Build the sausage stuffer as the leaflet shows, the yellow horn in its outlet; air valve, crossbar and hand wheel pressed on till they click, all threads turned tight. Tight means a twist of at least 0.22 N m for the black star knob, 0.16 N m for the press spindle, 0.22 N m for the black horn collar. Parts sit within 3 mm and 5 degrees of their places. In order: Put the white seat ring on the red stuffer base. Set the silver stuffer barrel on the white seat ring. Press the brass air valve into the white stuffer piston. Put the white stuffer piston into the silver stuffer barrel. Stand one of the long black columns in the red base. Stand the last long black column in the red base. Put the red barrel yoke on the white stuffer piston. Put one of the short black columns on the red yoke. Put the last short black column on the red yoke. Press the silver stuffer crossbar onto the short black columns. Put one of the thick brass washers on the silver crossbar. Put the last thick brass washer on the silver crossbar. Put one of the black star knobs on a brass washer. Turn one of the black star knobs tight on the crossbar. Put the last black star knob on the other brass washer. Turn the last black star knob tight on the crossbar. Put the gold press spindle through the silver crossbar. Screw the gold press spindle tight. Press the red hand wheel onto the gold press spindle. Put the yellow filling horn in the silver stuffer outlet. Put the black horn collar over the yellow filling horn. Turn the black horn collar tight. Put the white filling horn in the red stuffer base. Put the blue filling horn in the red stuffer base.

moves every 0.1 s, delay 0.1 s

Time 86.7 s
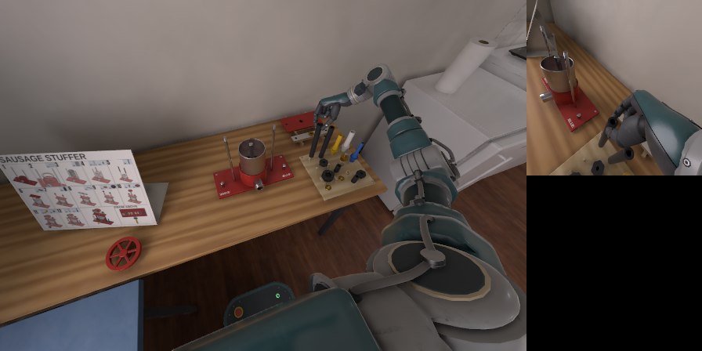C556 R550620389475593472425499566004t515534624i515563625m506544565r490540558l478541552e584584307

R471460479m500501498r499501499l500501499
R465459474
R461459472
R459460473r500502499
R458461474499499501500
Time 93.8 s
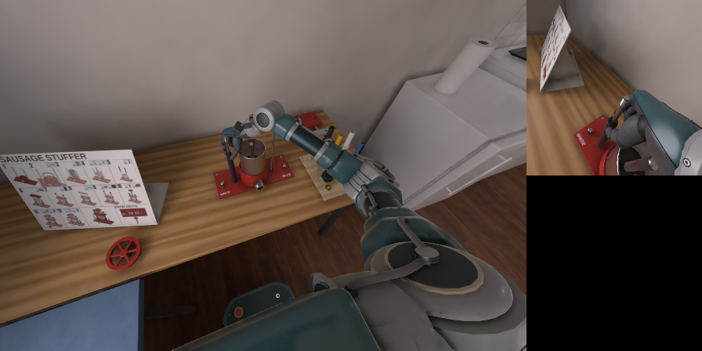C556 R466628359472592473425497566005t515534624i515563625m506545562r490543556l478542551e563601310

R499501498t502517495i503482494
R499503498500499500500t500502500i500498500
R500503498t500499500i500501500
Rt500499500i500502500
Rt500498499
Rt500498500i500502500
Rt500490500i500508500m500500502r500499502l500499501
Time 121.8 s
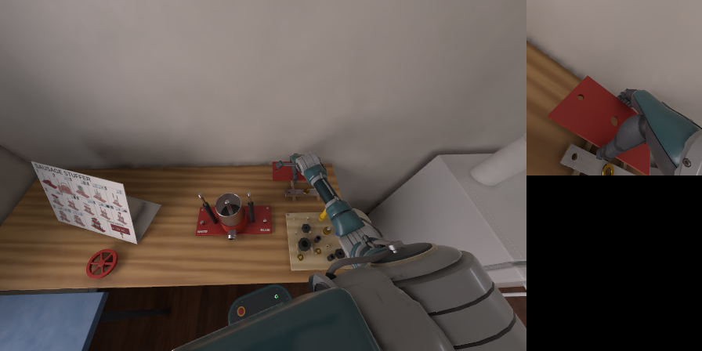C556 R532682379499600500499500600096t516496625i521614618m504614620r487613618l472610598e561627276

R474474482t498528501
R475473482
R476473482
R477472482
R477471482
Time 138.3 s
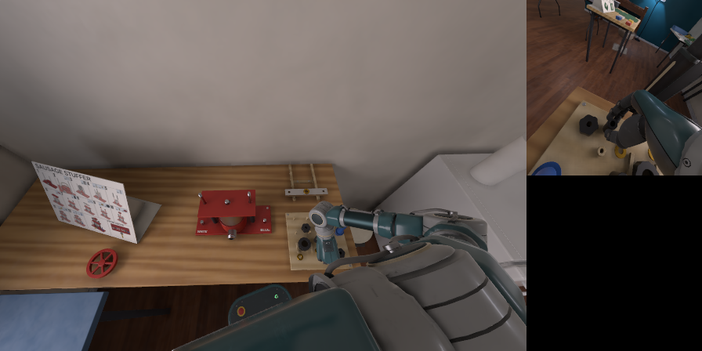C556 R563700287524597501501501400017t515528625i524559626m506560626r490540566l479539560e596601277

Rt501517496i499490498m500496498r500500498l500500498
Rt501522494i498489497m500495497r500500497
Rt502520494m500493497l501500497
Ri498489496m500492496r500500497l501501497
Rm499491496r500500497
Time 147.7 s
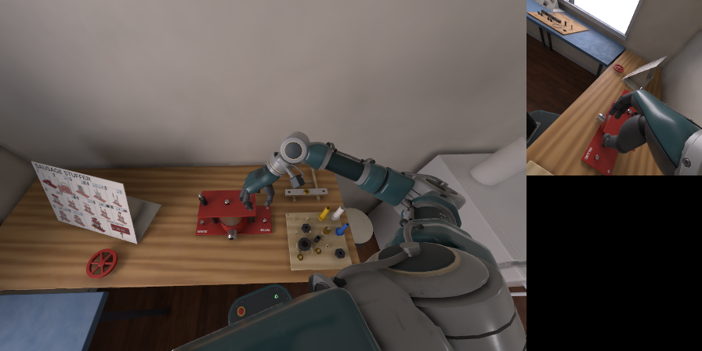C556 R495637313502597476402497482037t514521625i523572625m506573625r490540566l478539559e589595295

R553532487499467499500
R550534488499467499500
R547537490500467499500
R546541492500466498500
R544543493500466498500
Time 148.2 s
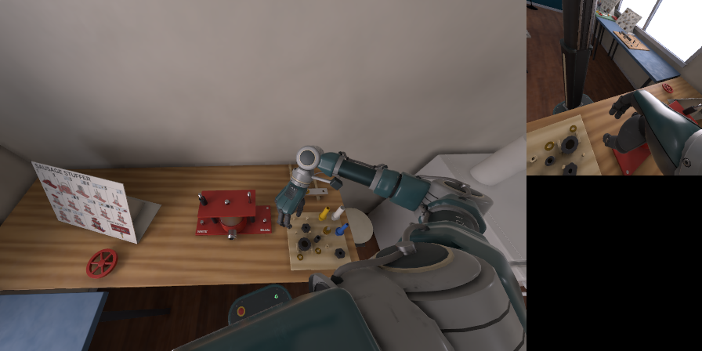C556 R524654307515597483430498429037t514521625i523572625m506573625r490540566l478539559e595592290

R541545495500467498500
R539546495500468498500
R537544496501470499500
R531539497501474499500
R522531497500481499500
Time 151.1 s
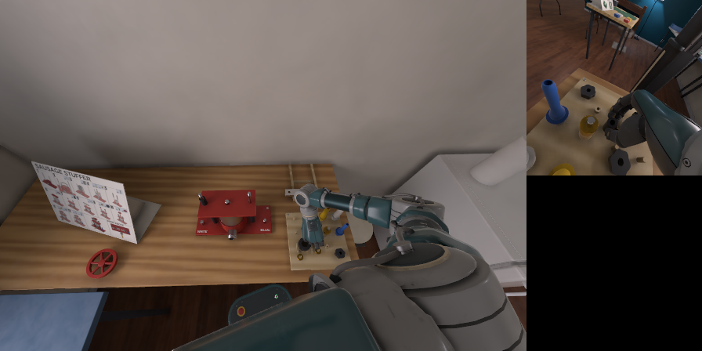C556 R552700305524597501501501400016t515531625i524563625m506562626r490540566l478539559e585606289

R500499499500499500500t501511497i500497499m500495498r500500499l501500499
Rt502520493i499493498m499492496r500500497l501500497
Rt502524491i498489496m499489495
Rm499488494r500500497
Rt501514495i498491497m500490496r500500497l501501498
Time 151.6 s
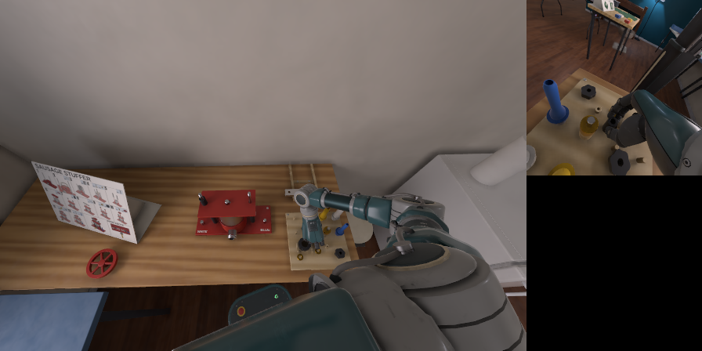C556 R552700305524597501502501400013t516535624i524563625m506562626r490540563l479539557e585605289

Rl501501498
R499498499r500500497l500501498
R499487499t501515495i499492498m500491496r500500497l500500498
R499476499500501500500
R497472499500503500500r500501498l500501498
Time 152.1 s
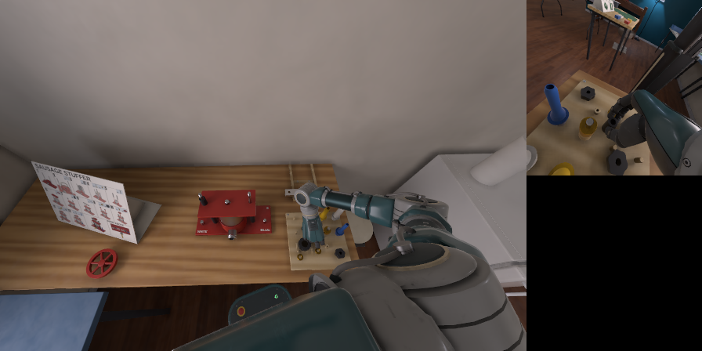C556 R552694305524597501501501400013t516534624i524563625m506561626r490540559l479540553e588603289

R492471500500507500500t501517495
R482465502500516500500t500515495r500501498l500501498
R472458503500525500500t501518494i498491497m499490495r499501499l500501499
R467454504500530500500t501516494i498492497
R465453504499532500500t501519493i498491497m499489495r499502499
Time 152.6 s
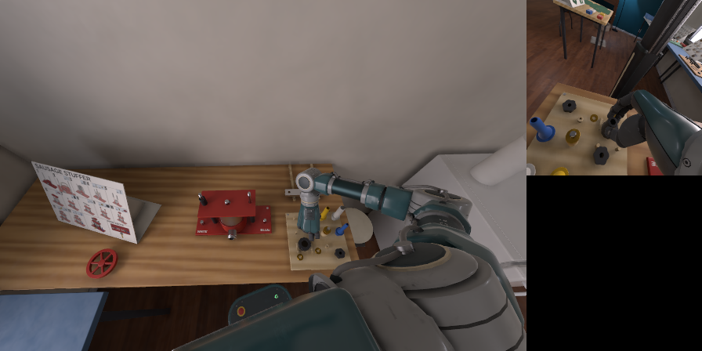C556 R543676306524597494473501404013t516534624i524562625m506561626r490541557l478542551e591598289

R463453506499532500500t501521493i498490497m500488495e507487503
R461454508500532501500t501522492
R460455511500533501500i498489496
R459455512499533501500t501521492
R458455514500532501500
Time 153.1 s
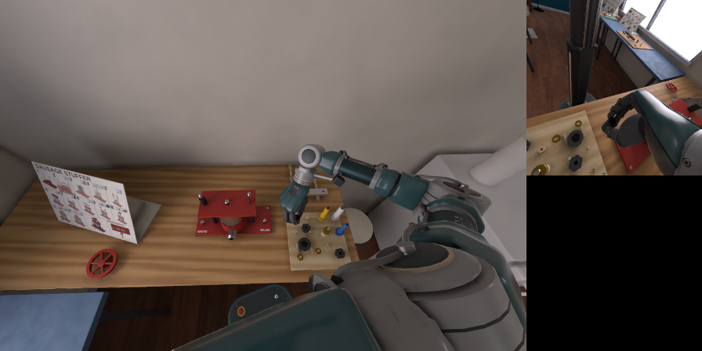C556 R523651311515597480423499436013t515535624i524563625m506561626r490543556l478542551e595592291

R457456516500532500500
R456459517500533500500
R455463518500533501500
R456471520500531501500
R458480520500530501500
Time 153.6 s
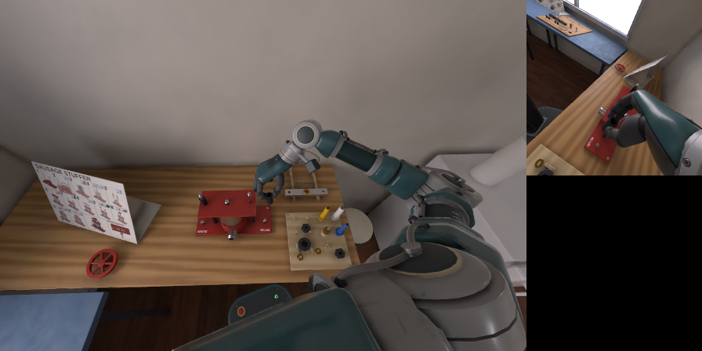C556 R499629320501597474400498491013t515534624i524562625m506561626r490543556l478542551e592591295

R464494518500525500500
R473507514500519500500
R485514508500511500500
R495515502
R499510499t501517494i499491497m499488495
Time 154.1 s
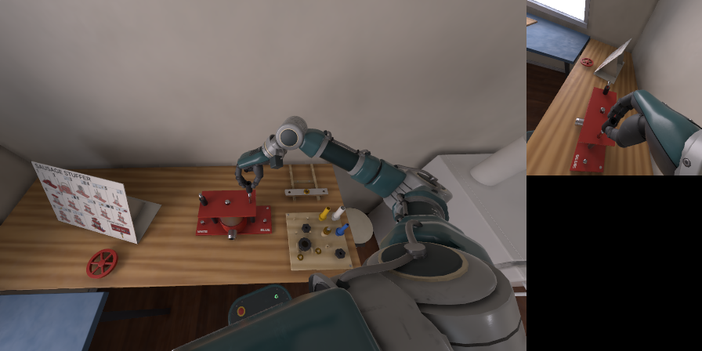C556 R485630328491596474403498525013t515534624i524562625m506561626r490543556l478542551e584597299

Rt500514495i499492497m500490495
R499501498501500500500
hold
Ri498493498m499491496
hold
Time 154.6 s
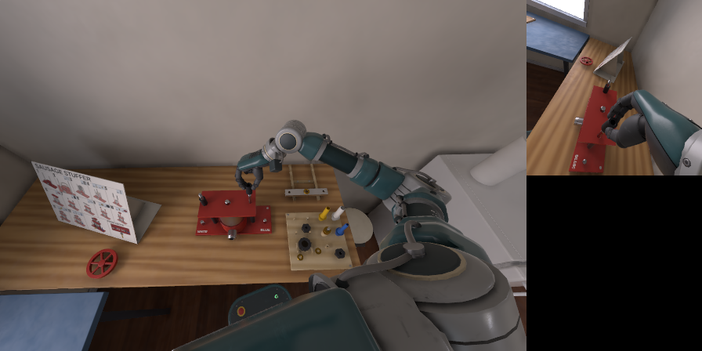C556 R485631328491596475403498525013t515533624i524562625m507561626r490543556l478542551e584597299

hold
hold
hold
R499499498501500500500
R499499498503500501500
R499500497505500501500
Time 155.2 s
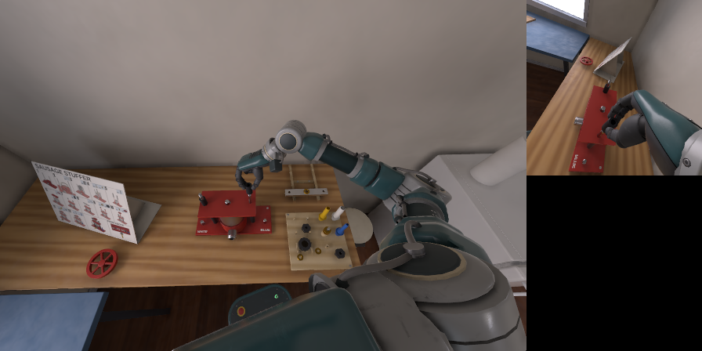C556 R485631328491596475403498525013t515533624i523562625m506561626r490543556l478542551e584597299

R499500497506500501500
R499500497506500501500
R498500497505500501500
R498501497504500501500
R499502498
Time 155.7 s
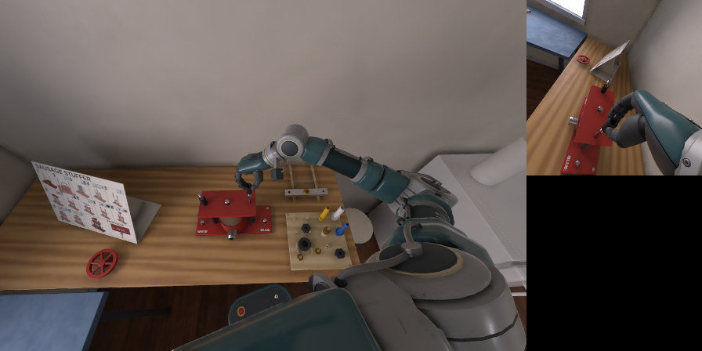C556 R484631328489598485403493525013t515533624i523562625m506561626r490543556l478542551e586597297

R499503499
R500504499
R499504498
R499505498
R499499498t501517494i499492497m500489495
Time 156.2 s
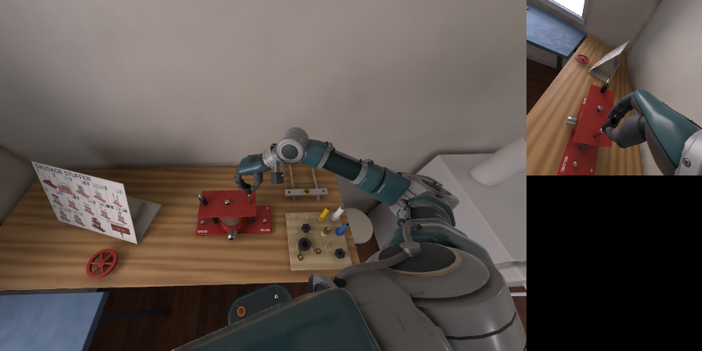C556 R484633328488598487403492525013t515534624i523562625m506561626r490543556l478542551e586598296

Rt501518494i499491497
hold
hold
hold
hold
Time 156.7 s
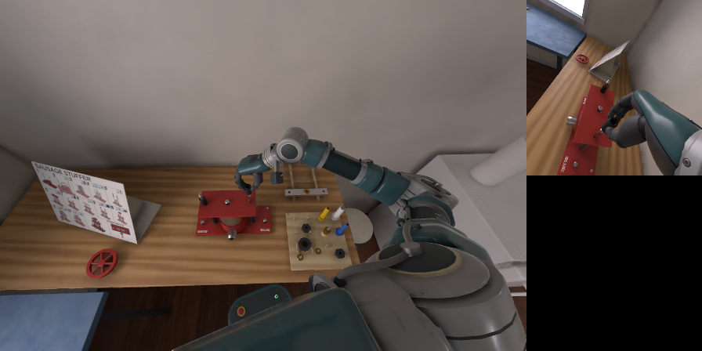C556 R484633328489598486403492525013t515534624i524562625m506561626r490543556l478542551e586598296

R500497498t501515495i499493498m500490495
R500495498
hold
R499499499t501515496i498493498
hold
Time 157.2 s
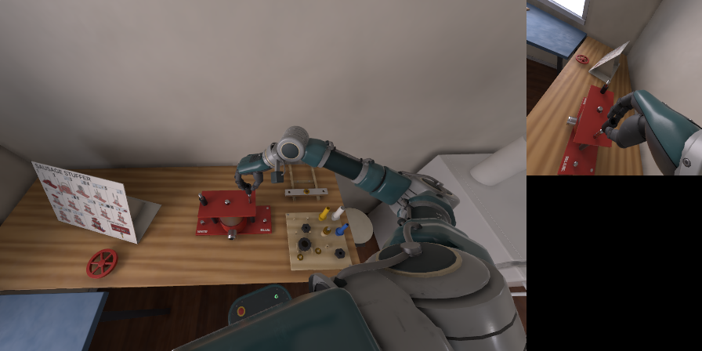C556 R484631328489598486403492525013t515534624i524562625m507561626r490543556l478542551e587597296

R499500499
hold
hold
hold
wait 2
R499499498499500498500
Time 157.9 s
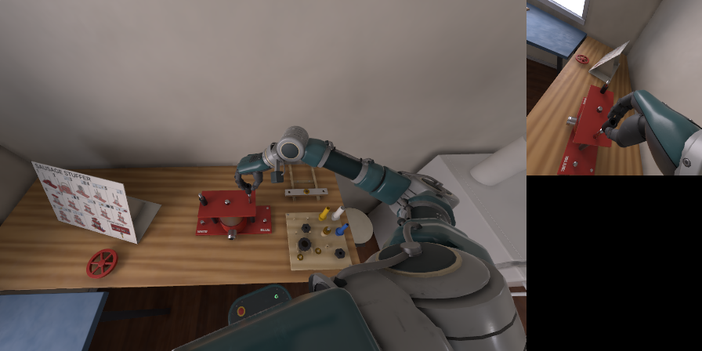C556 R484632328489598486403492525013t515533625i523562625m507561625r490543556l478542551e586597296

R499498498498500496500
R498500499
R498502499
hold
hold
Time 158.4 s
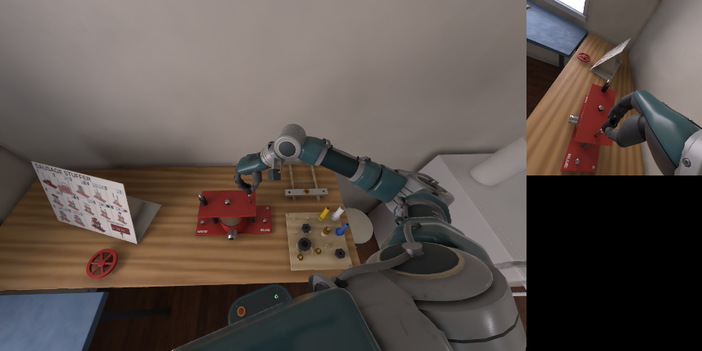C556 R484632328492598484403496525013t515533625i523562625m507561625r490543556l478542551e585598298

hold
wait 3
R500500499
R500502499499500499500
R500504498498500499500
R499505498
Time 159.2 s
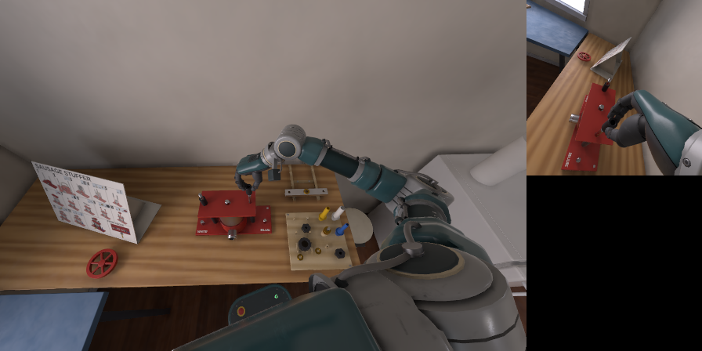C556 R484633328493598483403497525013t515533625i523562625m507561625r490543556l478542551e585598298

R499504499
hold
hold
hold
R499511498
R499522498
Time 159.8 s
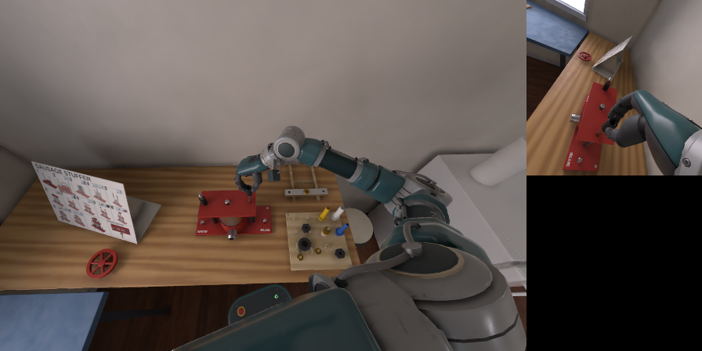C556 R484634328493598483403497525014t515533625i523562625m507561625r490543556l478542551e584598298

R499528498
R499528498
R499524498
R499519498
R499512498
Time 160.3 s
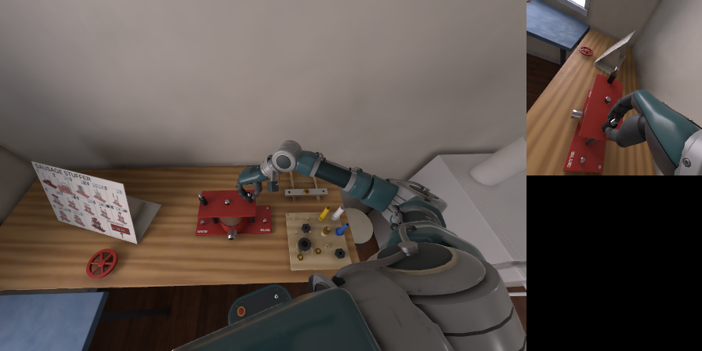C556 R484648328493598482403497525014t515533625i523562625m507561625r490543556l478542551e583603294

R499507498
hold
Rt502518494m499491496
Rt502520493i499492498m499490496
Rt502522492i499491497m499489495
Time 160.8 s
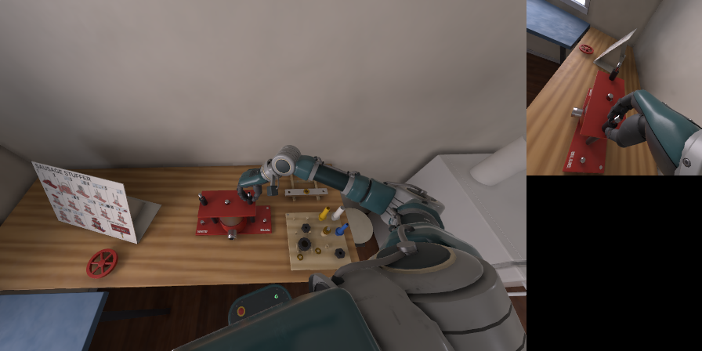C556 R484651328492598483403497525013t515533625i523561625m506561625r490543556l478542551e583604294

R499500499t502523491m500488495
hold
Ri498491497
hold
hold
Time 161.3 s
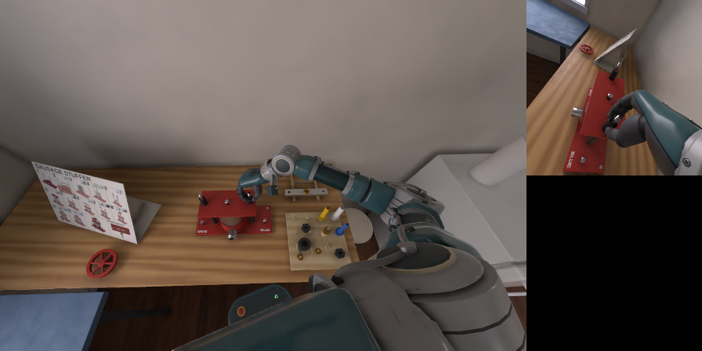C556 R484651328492598483403497525013t515533624i524561625m507561625r490543556l478542551e583604294

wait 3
Rt502522492
Rt501511497i499496499m499494498
R499502498t500499500i500501500m500501500
hold
Rt500499500i500502500m501502500
Rt500499500i500502500m500503500
Rt500497500i500503500m500504500
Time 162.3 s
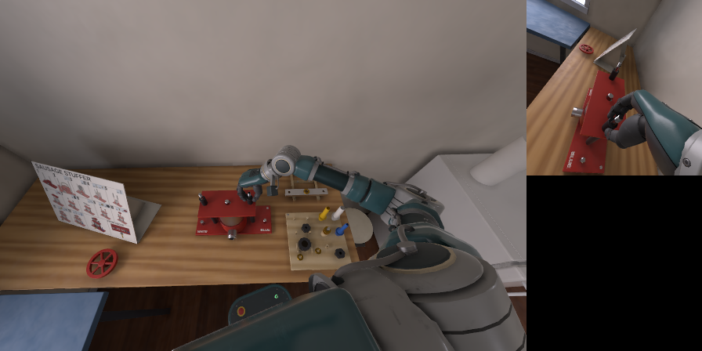C556 R484651328492598483403497525017t515531625i524563625m507562625r490543556l478542551e583604294

Rt500490499i500509500m500510500r500498503l500500502
Rt500490499m500509500r500498506l501498505
R500497499t500493499r500498506l500499503
R501485501t500498500r500500503l501498505
R502473504t500498500i500502500m500502500r500500502l500499504
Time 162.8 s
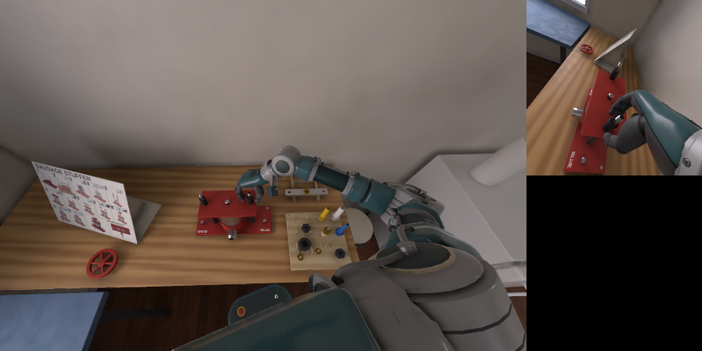C556 R484651328493598483403497525036t515521624i524572625m507572625r490540561l478540555e583604293

R504473507501502500500t500493500i500508500m500507500r500500502
R509479511501505499500t500493500m500507500
R522492519501514498500r500500502l501500501
R535505529502523497500r500500502
R545517532503527497500
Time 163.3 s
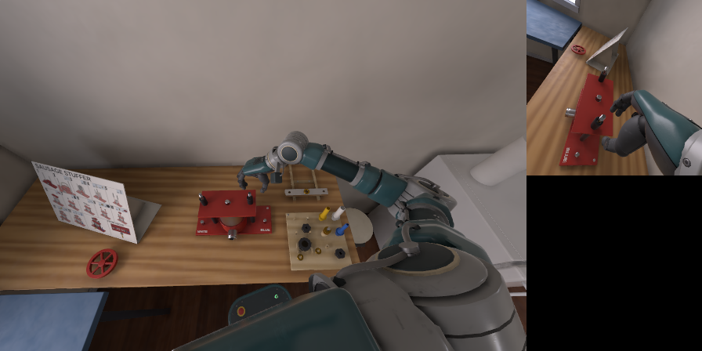C556 R492641336492599485408499539051t515514624i524580625m507580625r490540564l479539559e590597293

R548525531503528497500
R549532527503526497500
R549536524503523497500
R548539520503522497500
R548541518503522496500
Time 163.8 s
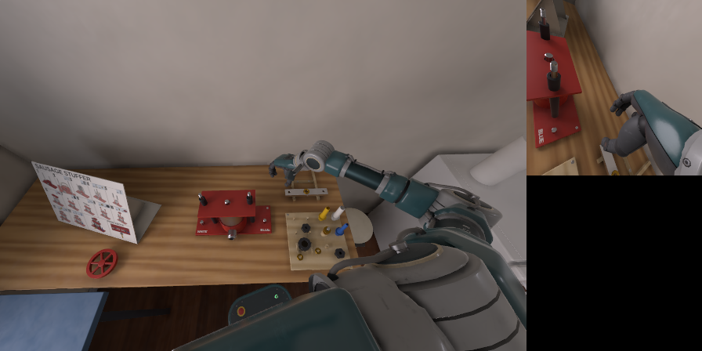C556 R515655351492599492433500574051t515514624i524580625m507580625r490540566l479539559e598594285

R546544516503524496500
R544545515503527496500
R541545513503528496500
R536543510503527496500
R527537507503522497500
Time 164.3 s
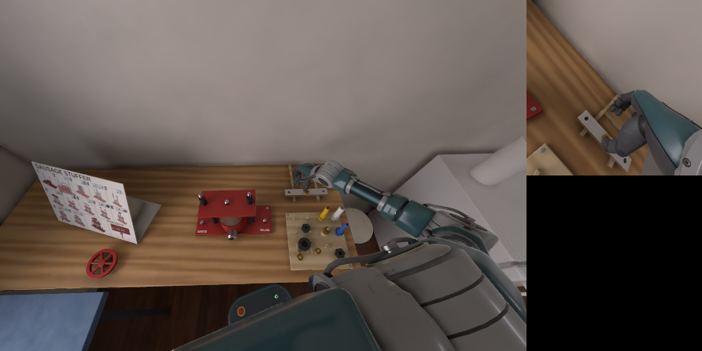C556 R542681362496600499479500598051t515514624i524580625m507580625r490540566l479539559e593607273

R518531504502515497500
R509524501501508498500
R501518500
R498510499
hold
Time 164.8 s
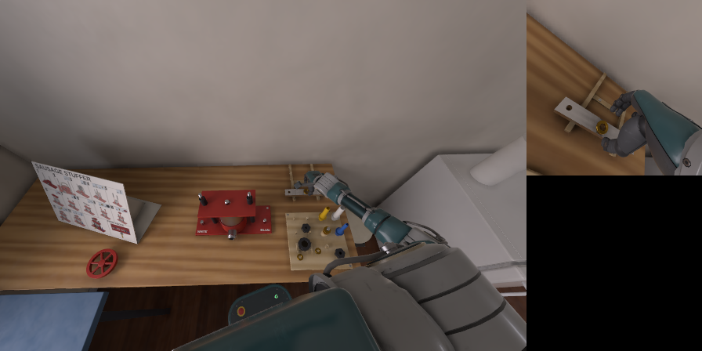C556 R550694364499600502499498600051t515514624i524580625m507580625r490540566l479539559e587614271

hold
hold
hold
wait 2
R498510498
R497519497500499501500
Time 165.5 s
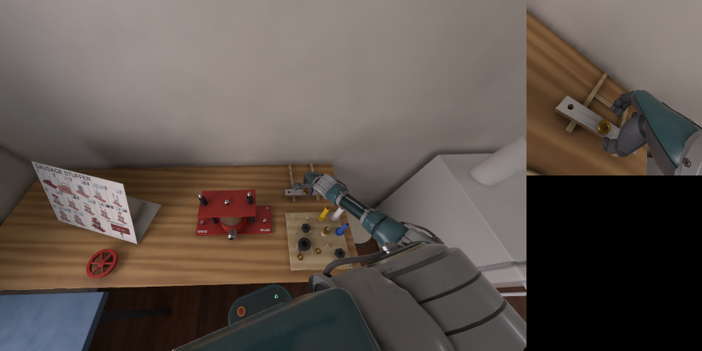C556 R549696364499600502499498600051t515514624i524580625m507580625r490540566l479539559e586615271

R497520497
R499514499t500503500i500497500m500497500
R499508498t500506500i500495500m500495500
hold
Rt500504500i500496500m500495500
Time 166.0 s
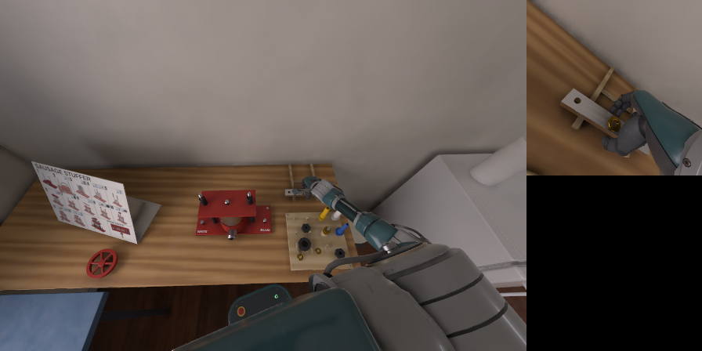C556 R549704363498600502498498600045t515517624i524577625m507576625r490540566l479539559e582618271

R499499499t500503500i500496500m500495500
Rt500503500i500496500m500495500
Rt500503500i500496500m500495500
Rt500503500i500496500m500495500
Rt500503500i500496500m499500500
